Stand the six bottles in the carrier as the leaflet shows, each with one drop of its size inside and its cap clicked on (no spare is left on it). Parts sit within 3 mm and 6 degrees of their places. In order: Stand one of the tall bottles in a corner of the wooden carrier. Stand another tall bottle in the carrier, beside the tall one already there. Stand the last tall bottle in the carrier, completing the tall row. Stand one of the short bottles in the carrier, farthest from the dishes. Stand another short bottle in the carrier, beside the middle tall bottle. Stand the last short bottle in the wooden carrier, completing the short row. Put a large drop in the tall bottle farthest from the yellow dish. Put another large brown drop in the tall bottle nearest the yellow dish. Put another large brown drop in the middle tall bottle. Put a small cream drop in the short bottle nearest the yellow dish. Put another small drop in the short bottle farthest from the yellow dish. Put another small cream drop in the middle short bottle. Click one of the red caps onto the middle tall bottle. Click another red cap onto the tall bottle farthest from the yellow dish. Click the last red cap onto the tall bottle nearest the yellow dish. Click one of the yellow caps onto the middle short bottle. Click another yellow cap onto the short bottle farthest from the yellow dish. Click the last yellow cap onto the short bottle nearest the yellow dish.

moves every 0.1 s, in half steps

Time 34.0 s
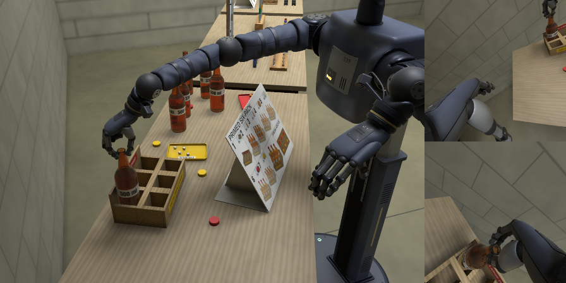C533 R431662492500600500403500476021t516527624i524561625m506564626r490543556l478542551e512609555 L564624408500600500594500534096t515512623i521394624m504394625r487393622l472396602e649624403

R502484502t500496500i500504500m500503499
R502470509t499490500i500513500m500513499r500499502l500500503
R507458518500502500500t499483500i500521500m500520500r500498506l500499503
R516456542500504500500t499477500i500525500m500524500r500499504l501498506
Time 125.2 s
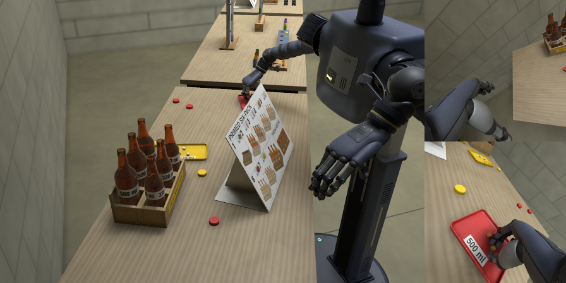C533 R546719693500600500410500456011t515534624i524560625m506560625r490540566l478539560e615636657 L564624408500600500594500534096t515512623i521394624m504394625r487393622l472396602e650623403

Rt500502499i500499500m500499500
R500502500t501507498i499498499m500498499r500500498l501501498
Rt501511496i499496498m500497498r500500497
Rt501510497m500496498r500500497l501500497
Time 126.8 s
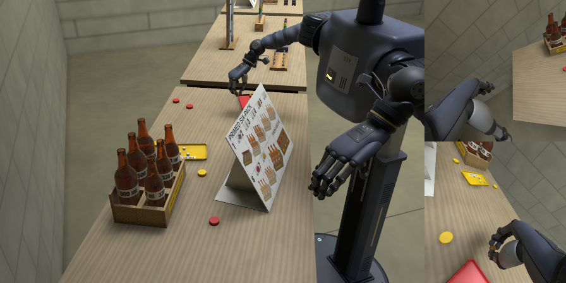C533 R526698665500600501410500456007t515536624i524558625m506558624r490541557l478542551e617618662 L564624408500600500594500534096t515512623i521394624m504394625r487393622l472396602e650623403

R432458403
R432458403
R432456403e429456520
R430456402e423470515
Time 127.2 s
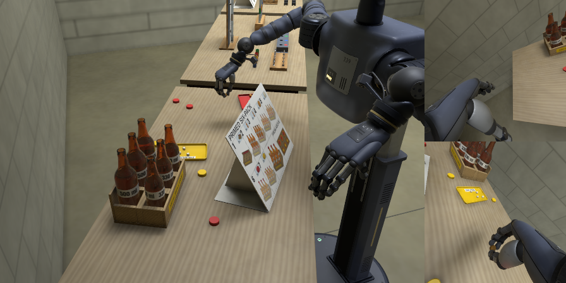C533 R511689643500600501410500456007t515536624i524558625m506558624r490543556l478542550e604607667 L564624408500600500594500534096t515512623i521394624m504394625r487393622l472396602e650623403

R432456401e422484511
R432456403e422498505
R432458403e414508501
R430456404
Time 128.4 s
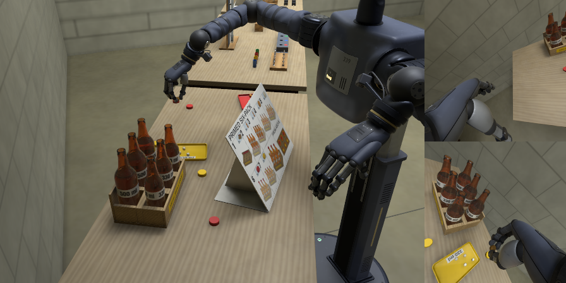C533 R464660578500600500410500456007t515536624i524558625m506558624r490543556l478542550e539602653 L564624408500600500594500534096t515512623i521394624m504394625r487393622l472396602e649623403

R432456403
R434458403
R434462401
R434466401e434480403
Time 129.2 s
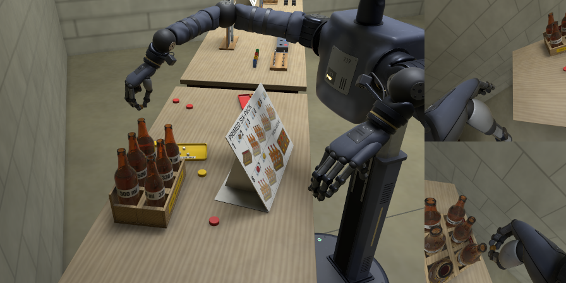C533 R439648540500600500410500456007t515536624i524558625m506558624r490543556l478542550e511595616 L563624408500600500594500534096t515512623i521394624m504394625r487393622l472396602e649623403

R490498488
hold
hold
hold
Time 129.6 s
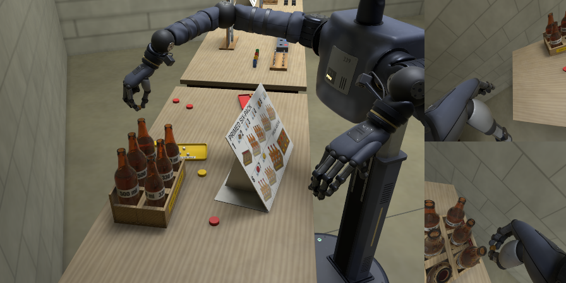C533 R439648540500600500410500456007t515536624i524558625m506558624r490543556l478542550e511596613 L564624408500600500594500534096t515512623i521394624m504394625r487393622l472396602e649623403

R502512498
R503524496
R503534496
R503536496
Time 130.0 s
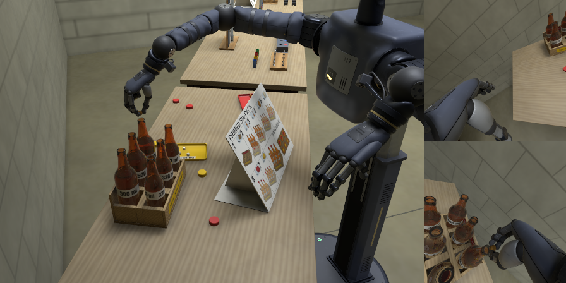C533 R439653539500600500410500456007t515536624i524558625m506558624r490543556l478542550e510598613 L564624408500600500594500534096t515512623i521394624m504394625r487393622l472396602e649623403

R502526498t500508498i499494498m501496499r499500500
R502516498
hold
hold
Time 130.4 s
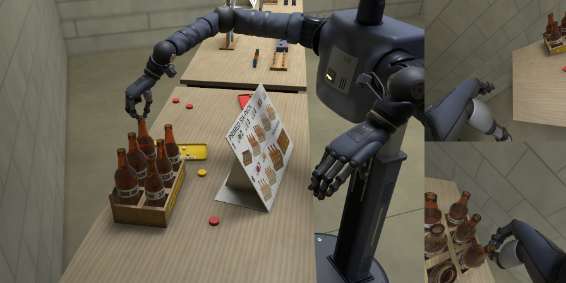C533 R439656538500600500410500456007t514536624i524558625m507558625r490543556l478542550e510599613 L564624408500600500594500534096t515512623i521394624m504394625r487393622l472396602e649623403

hold
hold
Rt501507498i499496499m499497499
R500498502t500502499i500499499m500499499
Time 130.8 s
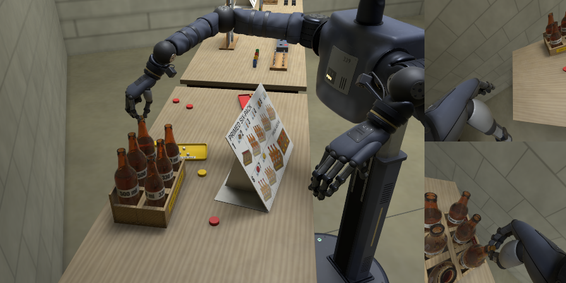C533 R439656539499600500410500456008t514536624i524558625m506558625r490543556l478542550e510599613 L564624408500600500594500534096t515512623i521394624m504394625r487393622l472396602e649623403

Rt500499500i500501500m500501500
R500498500t500498500i500502500m501502500
R502494500t500497500i500503500m500503500
R505488505t500496500i500504500m500504500
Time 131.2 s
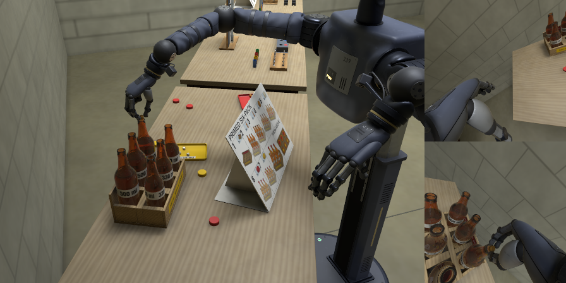C533 R440655539499600500410500456013t514533624i524561625m507561625r490543556l478542550e510599613 L564624408500600500594500534096t515512623i521394624m504394625r487393622l472396602e649623403

R514482521i500503500r500499501l500499501
R527478538500498498500r500499502l501497503e520486545
R545482562500496498500t501499500r500498506l500499504e533488570
R559488583500494500500i500501500r500499504l500499503e549494591
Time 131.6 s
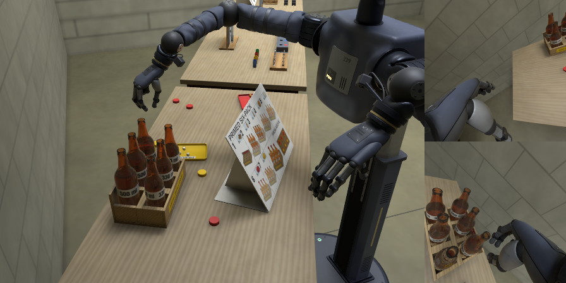C533 R447651549500600500411500455018t515530624i524563625m507563625r490541560l478540554e515597623 L563624408500600500594500534096t515512623i521394624m504394625r487393622l472396602e649623403

R567496595500492500500l501499505e561504600
R570500600500492498500r500500502l501499504e574508601
R572500600500492498500l501500504
R572500598500492498500r500500502
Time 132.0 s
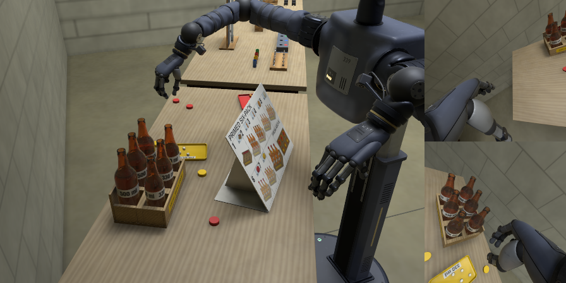C533 R463651571499600500414499450019t515530624i524564625m507563625r490541563l479539559e530598645 L564624408500600500594500534096t515512623i521394624m504394625r487393622l472396602e649624403

R572500598500492498500r500500502
R572502598500492498500r500500502
R570506600500492498500r500500502
R568514597500492498500
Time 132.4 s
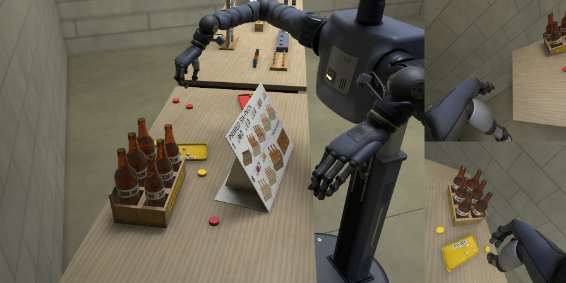C533 R478652593499600500417500445019t515530624i524564625m507563625r490541565l479539560e553603661 L564624408500600500594500534096t515512623i521394624m504394625r487393622l472396602e649623403

R568524595500492498500r500499501
R567536593500492500500e611524528
R563546592500492500500e606526519
R561550590500492498500
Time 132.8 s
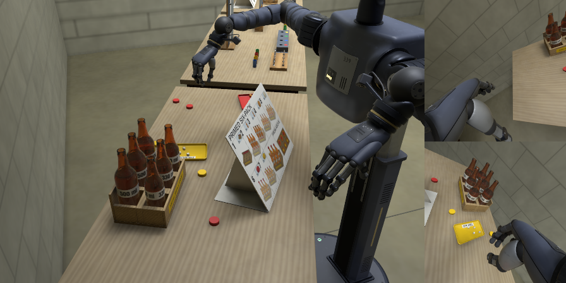C533 R493660613499600500420499440019t515530624i524564625m507563625r490540566l479539560e578608668 L564624408500600500594500534096t515512623i521394624m504394625r487393622l472396602e649623403

R561554590500492498500
R562558588500492500500
R562558588500492500500e579516493
R562558588500494498500e569522490
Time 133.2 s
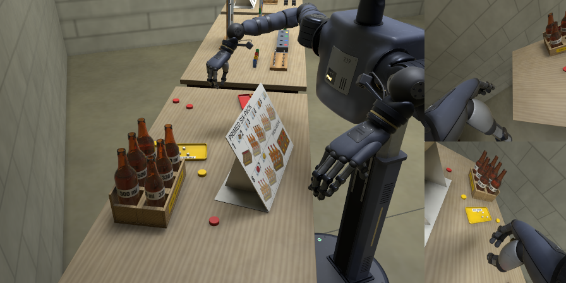C533 R507673633500600500424500435019t515530624i524564625m507563625r490540566l479539560e598611668 L564624408500600500594500534096t515512623i521394624m504394625r487393622l472396602e649624403

R560558586500494498500e564526486
R560558586500492500500e554526484
R560560588500492500500e546524485
R560558588502492500500e536528485
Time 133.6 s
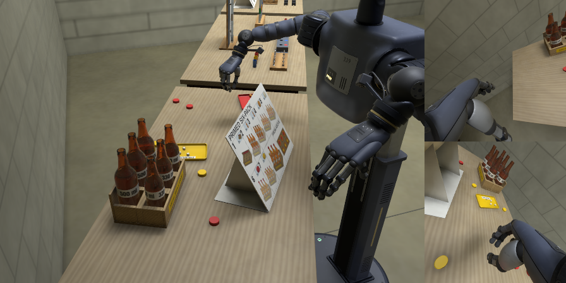C533 R519685650500600499427499432019t515530624i524564625m507563625r490540566l479539560e611617664 L564624408500600500594500534096t515512623i521394624m504394625r487393622l472396602e649623403

R560558588502492500500e527530485
R560558588500492500500e517532487
R560558586500492498500
R560558586502492498500
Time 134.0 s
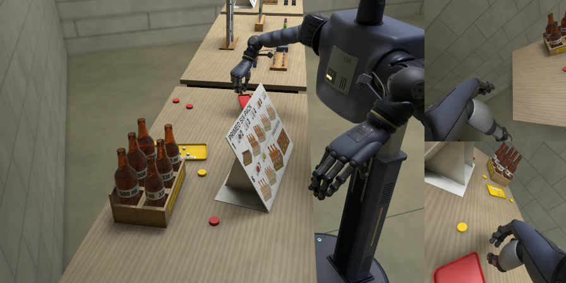C533 R534699672500600499431499427019t515530624i524564625m507563625r490540566l479539560e615624661 L564624408500600500594500534096t515512623i521394624m504394625r487393622l472396602e649624403

R554552578502492500500
R546544564502494500500
R532530545
R519518528500498498500
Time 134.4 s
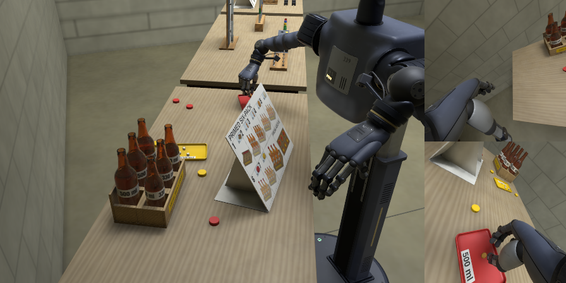C533 R544708684499600500434499425019t515530624i524564625m507563625r490540566l479539560e613630660 L564624408500600500594500534096t515512623i521394624m504394625r487393622l472396602e649623403

R508508512
R502502502
hold
hold
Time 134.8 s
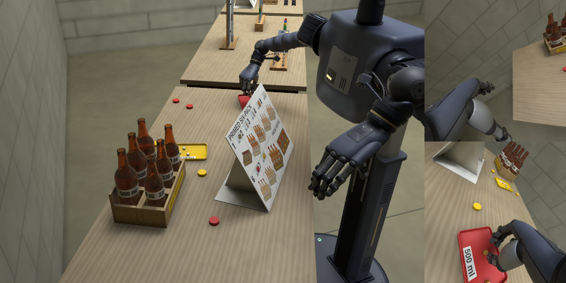C533 R544709685500600500435500424019t515530624i524564625m507563625r490540566l479539560e612630661 L564624408500600500594500534096t515512623i521394624m504394625r487393622l472396602e649623403

R500514502
R497528504
R495538503
R498544502
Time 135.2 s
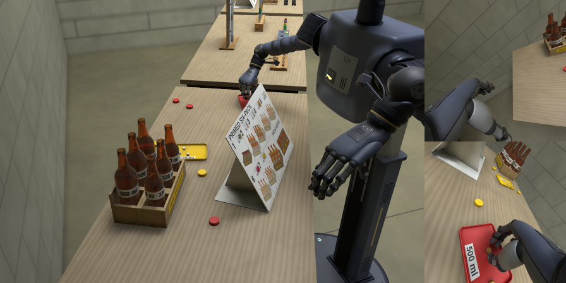C533 R544715686500600499434500424019t515530624i524564625m507563625r490540566l479539560e610633660 L564624408500600500594500534096t515512623i521394624m504394625r487393622l472396602e649623403

R498536500
R500522500
R500510500
hold
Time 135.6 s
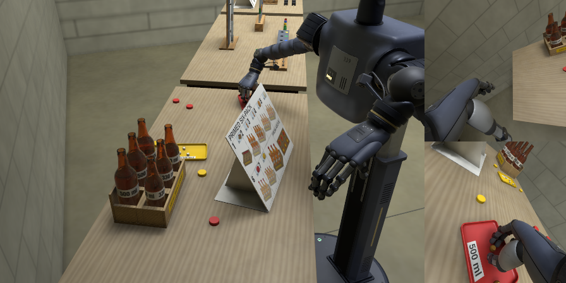C533 R544719686500600500434500424019t515530624i524564625m507563625r490540566l479539560e607636659 L564624408500600500594500534096t515512623i521394624m504394625r487393622l472396602e649623403

hold
R500502500
Rt500504500i499497500m500496500
R500500500i499496500m500495500
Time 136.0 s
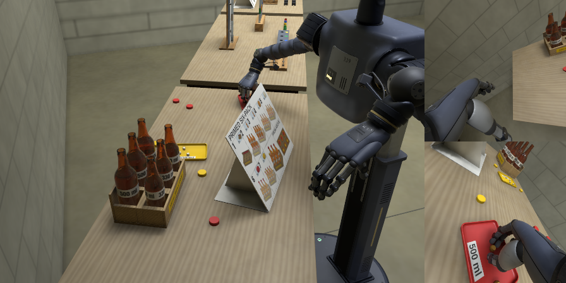C533 R544719686500600500434500424016t515531624i524562625m507561625r490540566l479539560e607636659 L564624408500600500594500534096t515512623i521394624m504394625r487393622l472396602e649623403

Rt500504500i500496500m500495500
Rt500504500i500496500m500497500
R500502500t500501500i500501500m499500500
Rt500505499i500499500m499498499r500500499l500500499
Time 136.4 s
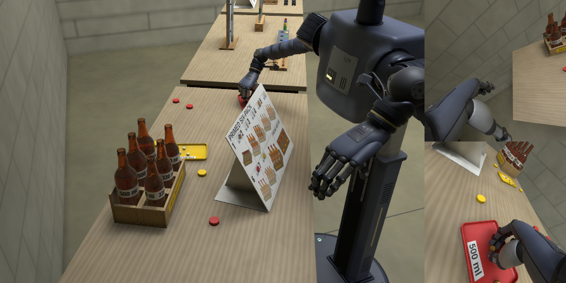C533 R544719686500600500434500424011t515533624i524560625m506558625r490540566l479539560e607636659 L564624408500600500594500534096t515512623i521394624m504394625r487393622l472396602e649623403

Rt501509497i499497499m500496498r500500497l500500497
Rt501511497i499495499m500495498
Rt501509497i499495498r500500497l501501497
R500500500t501509497i499494498m500495498r500500497
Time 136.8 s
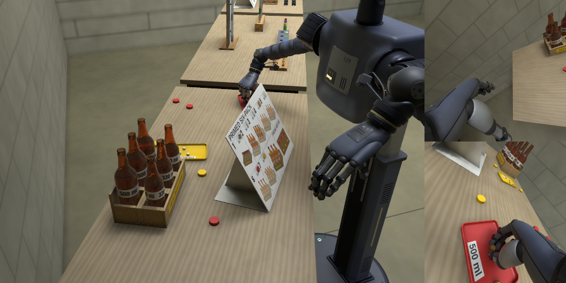C533 R544720686500600500435500424007t515536624i524559625m506557625r490540563l479539556e607637659 L564624408500600500594500534096t515512623i521394624m504394625r487393622l472396602e649623403

R500492500l501501498
R498482500r500500497l500500498
R494468491l500500498
R488454477r500501497l500500498
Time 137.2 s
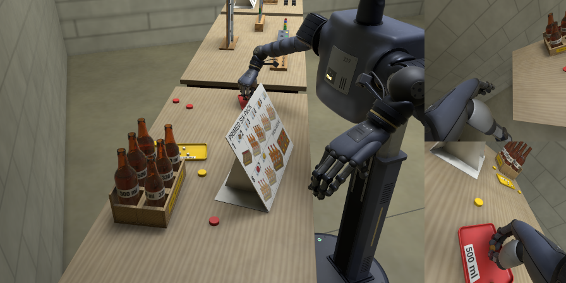C533 R542714684500600500434500424007t515536624i524559625m507556624r490540559l479540553e609634660 L564624408500600500594500534096t515512623i521394624m504394625r487393622l472396602e649623403

R476450456500502500500
R462450435500506500500r500501498l500501498
R450452414500506500500
R440456402500506500500
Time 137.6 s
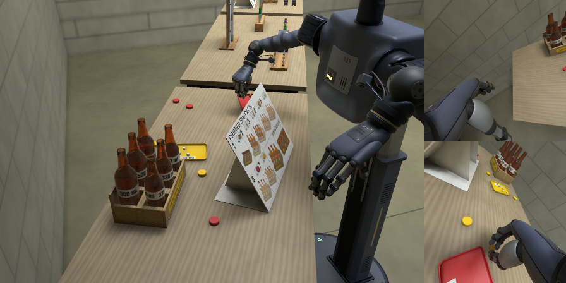C533 R533703668500600500432501427007t515536624i524559625m507556624r490541557l478541551e614628661 L564624408500600500594500534096t515512623i521394624m504394625r487393622l472396602e649623403

R437458398500508500500r500502499l500501499
R437458398500508502500
R439458398498506502500
R439458398498508500500
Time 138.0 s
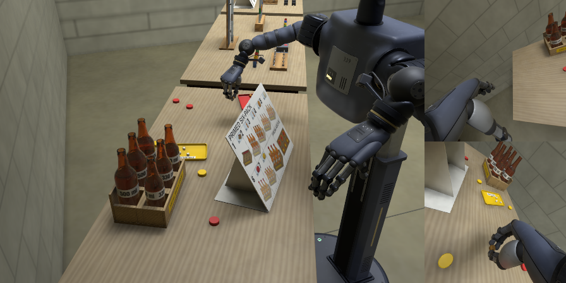C533 R519694646500600500428501431007t515536624i524559625m507556624r490543556l478542551e610621664 L564624408500600500594500534096t515512623i521394624m504394625r487393622l472396602e649623403

R439458398500508500500
R437458398500508500500
R437458398498508500500e422478513
R439458396498506502500e417484508
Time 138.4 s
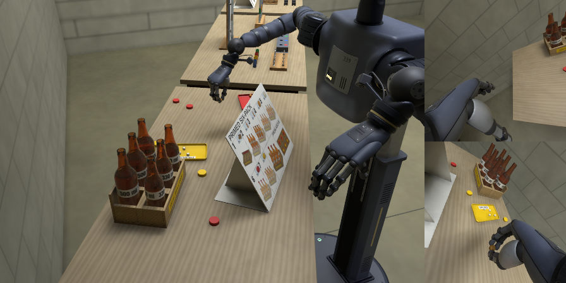C533 R505685623501600500424501435007t515536624i524559625m507556624r490543556l478542551e594614668 L564624408500600500594500534096t515512623i521394624m504394625r487393622l472396602e649623403

R439458396500508502500e404484501
R439458398500508500500
R439456398498508500500
R439456398498508500500
